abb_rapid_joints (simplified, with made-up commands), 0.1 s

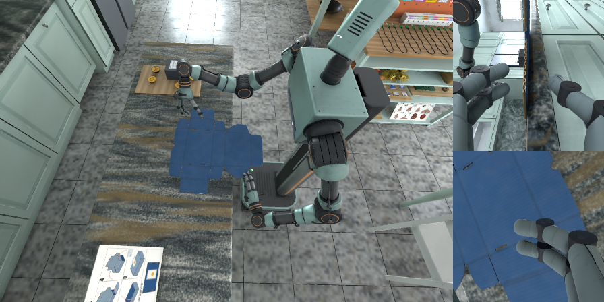R joints 42 0 73 32 -110 39, 610 -121 1023, 1 50 -87, 90 -39 -21, 73, tips 0 -96 132, 12 -5 136, -12 -5 136. L joints -27 24 84 123 -79 -127, 281 167 878, 28 -96 2, 6 0 -100, 40, tips 0 29 145, 12 -28 147, -12 -28 147. Torso joints 793. Base. Camera 411 538 1910, -2 -45 -89, -100 -2 3
T_ROB_R: MoveAbsJ [41.6,0.2,73.0,32.3,-110.4,38.8], v10, fine, tool0;
T_ROB_R: g_MoveTo 73.3;
T_ROB_R: Set_thumb [0.0,-95.8,132.3];
T_ROB_R: Set_index [11.5,-5.5,136.4];
T_ROB_R: Set_middle [-11.5,-5.4,136.3];
T_ROB_L: MoveAbsJ [-27.0,23.6,83.8,123.3,-79.4,-126.6], v10, fine, tool0;
T_ROB_L: g_MoveTo 40.5;
T_ROB_L: Set_thumb [0.0,29.4,145.5];
T_ROB_L: Set_index [11.5,-28.2,146.8];
T_ROB_L: Set_middle [-11.5,-28.2,146.8];
Set_torso [793.2];
Set_base [0.0,0.0,0.0];

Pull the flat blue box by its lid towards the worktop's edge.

T_ROB_R: g_MoveTo 73.0;
T_ROB_R: Set_thumb [0.0,-96.2,132.0];
T_ROB_R: Set_index [11.5,-5.0,136.8];
T_ROB_R: Set_middle [-11.5,-5.3,136.8];
T_ROB_L: MoveAbsJ [-25.5,18.3,85.3,117.0,-77.7,-124.0], v300, fine, tool0;
T_ROB_L: g_MoveTo 41.0;
T_ROB_L: Set_thumb [0.0,29.7,146.0];
T_ROB_L: Set_index [11.5,-28.5,146.9];
T_ROB_L: Set_middle [-11.5,-28.5,146.9];
Set_base [-0.1,0.2,0.0];
